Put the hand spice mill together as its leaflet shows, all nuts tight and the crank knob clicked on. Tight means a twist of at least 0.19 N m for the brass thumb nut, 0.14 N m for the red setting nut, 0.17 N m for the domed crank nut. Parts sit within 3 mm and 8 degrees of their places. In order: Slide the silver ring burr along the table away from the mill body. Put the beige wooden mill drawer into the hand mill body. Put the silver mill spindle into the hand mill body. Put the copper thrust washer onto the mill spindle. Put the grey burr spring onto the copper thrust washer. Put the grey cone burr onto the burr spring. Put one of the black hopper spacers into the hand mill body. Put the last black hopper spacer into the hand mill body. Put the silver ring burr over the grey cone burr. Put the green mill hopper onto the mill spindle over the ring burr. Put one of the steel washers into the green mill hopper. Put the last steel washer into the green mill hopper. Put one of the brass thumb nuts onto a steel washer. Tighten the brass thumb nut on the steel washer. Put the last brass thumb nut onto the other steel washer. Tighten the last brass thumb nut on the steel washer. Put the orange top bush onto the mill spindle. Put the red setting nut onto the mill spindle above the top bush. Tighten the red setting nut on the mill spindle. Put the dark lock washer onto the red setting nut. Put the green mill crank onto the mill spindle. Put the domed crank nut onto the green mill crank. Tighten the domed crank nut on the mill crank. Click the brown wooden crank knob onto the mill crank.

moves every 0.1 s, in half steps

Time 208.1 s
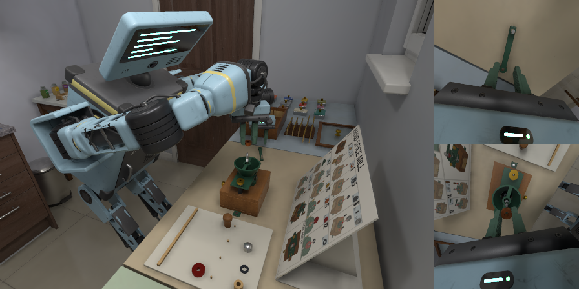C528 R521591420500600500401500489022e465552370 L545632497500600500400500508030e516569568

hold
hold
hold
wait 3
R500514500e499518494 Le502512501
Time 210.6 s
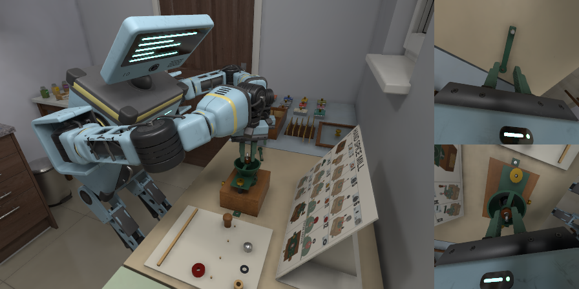C528 R521606420500600501400500490022e466562367 L545632497500600500400500508030e516571568

R502512501
R500510500
R500508500
R500508500
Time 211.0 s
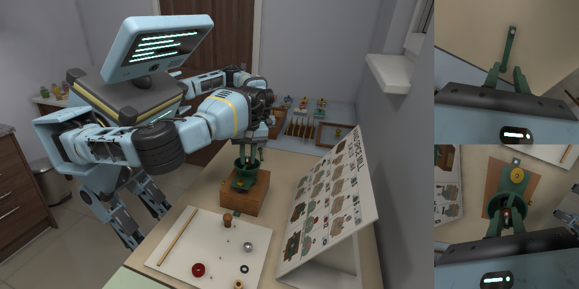C528 R522609420500600501400500490022e466563367 L545632497500600500400500508030e516571568

hold
hold
R500502500500498500510
hold
hold
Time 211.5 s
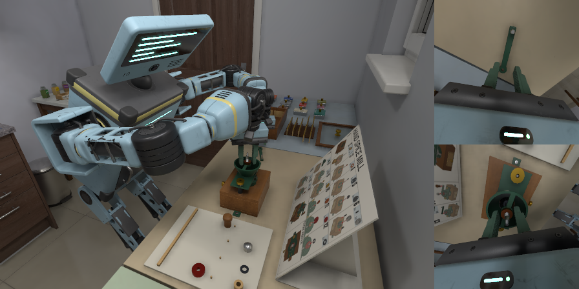C528 R522609420500600501401500490032e466563367 L545632497500600500400500508030e516571568

hold
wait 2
R500482500 L496494486494500501514
R500462497 L490484468486500501500
R495430491500494500500 L480470442472502503500
